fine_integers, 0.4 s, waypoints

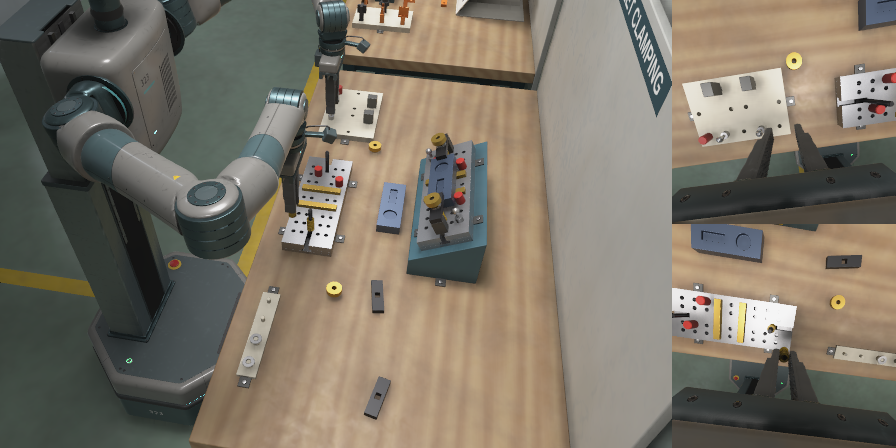R 462 -140 994, 0 0 -100, 0 -100 0, 17. L 475 299 959, 0 -1 -100, -1 -100 1, 38. Base. Camera 720 -1077 1936, -11 68 -72, 98 17 1
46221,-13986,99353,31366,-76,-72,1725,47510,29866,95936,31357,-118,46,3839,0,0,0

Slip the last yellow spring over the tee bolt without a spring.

48481,2199,100753,31415,-69,-44,0,46574,45075,94302,31424,-100,44,3839,-15,5,4
